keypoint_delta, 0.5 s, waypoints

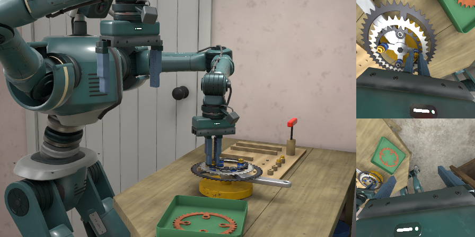R -91 133 996, 0 100 1, -75 0 -67, 110. L 101 391 1369, 0 100 0, -95 0 -31, 12. Base. Camera 1339, 0 20 98, 100 -1 0

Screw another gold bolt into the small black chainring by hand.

R500500501 L500500500515500523485500477
